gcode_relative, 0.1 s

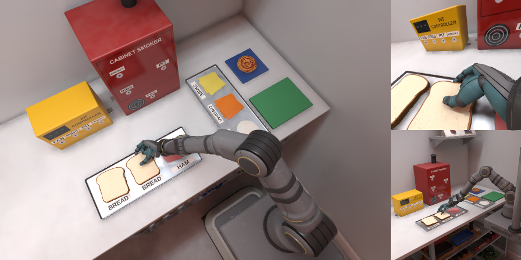R 544 307 19, -11 80 -58, 98 0 -18, 25, tips 13 13 105, 13 64 106, 5 36 63. Base. Camera 229 239 871, 32 -20 -93, -53 -85 -1

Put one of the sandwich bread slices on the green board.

G91 G1 X0.0 Y0.0 Z0.0 A0.0 B0.0 C0.0 S25.6
M100 (index) 0.0 1.2 -0.3
